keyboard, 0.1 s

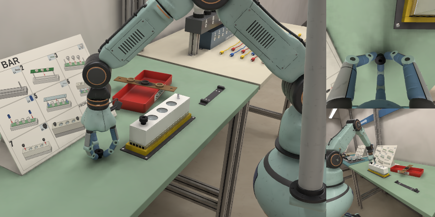R -151 628 956, -1 100 1, 50 1 -87, 19, tips 0 -18 146, 15 9 146, -15 9 146. Base. Camera 647, 2 45 89, 100 -5 0

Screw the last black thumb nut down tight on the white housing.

> r4 x15
